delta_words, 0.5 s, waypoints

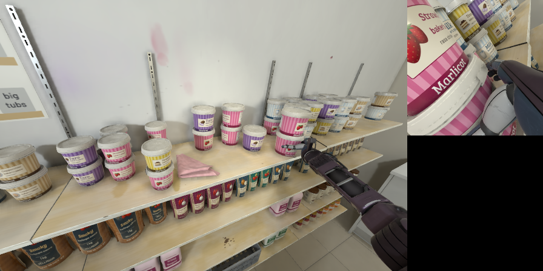R 420 313 588, -45 17 88, 89 0 46, 81, tips 12 -31 88, 18 107 92, 3 107 94, -11 108 91, -25 103 72. Base. Head 7 25. Camera 1688, 0 42 91, 100 0 0

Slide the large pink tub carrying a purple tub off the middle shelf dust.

R left 6 up 5 near 66 ccw 2t501501502i500501498m500502498r500502498l500501500 B500500500
